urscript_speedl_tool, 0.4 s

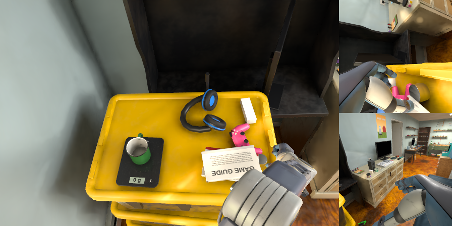R 223 559 -252, -7 65 76, 99 -3 11, 81, tips 13 -10 103, 18 89 104, 3 90 105, -11 90 102. L 269 851 412, -37 88 30, -62 0 -78, 39, tips 12 -5 104, 13 -76 106, 5 -37 62, -8 -34 55. Camera 1963, -9 79 60, 99 12 0

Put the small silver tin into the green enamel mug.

speedl(in_tool([0.000, 0.000, 0.000, 0.00, 0.00, 0.00]), a=5) # right
rq_move(0) # right
set_thumb([0.000, 0.000, 0.000]) # right
set_index([0.000, 0.000, 0.000]) # right
set_middle([0.000, 0.000, 0.000]) # right
set_ring([0.000, 0.000, 0.000]) # right
speedl(in_tool([0.006, -0.001, 0.015, -0.01, -0.16, 0.01]), a=5) # left
rq_move(135) # left
set_thumb([0.000, 0.000, 0.000]) # left
set_index([0.000, 0.003, 0.000]) # left
set_middle([0.000, 0.000, 0.000]) # left
set_ring([0.000, 0.000, 0.000]) # left
